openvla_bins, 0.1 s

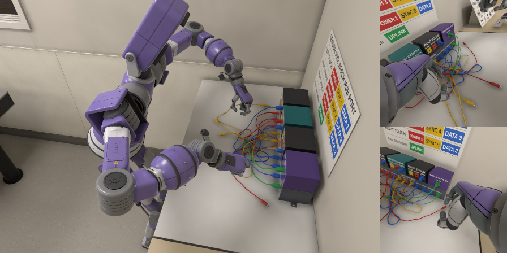R 162 155 1059, 12 45 89, 99 5 -15, 12, tips 17 28 107, 17 66 108, 7 43 74, -10 40 66. L 230 -61 1366, -18 84 51, -71 -47 52, 10, tips 17 -29 106, 18 -65 107, 7 -44 74, -10 -40 66. Base. Camera 1041, -3 -72 -69

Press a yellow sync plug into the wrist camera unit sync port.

128 128 128 128 128 128 32 128 128 128 128 128 128 128 128 128 128 128 128 123 132 131 128 145 144 26 128 128 128 128 128 128 128 128 128 128 128 128 128 128 128
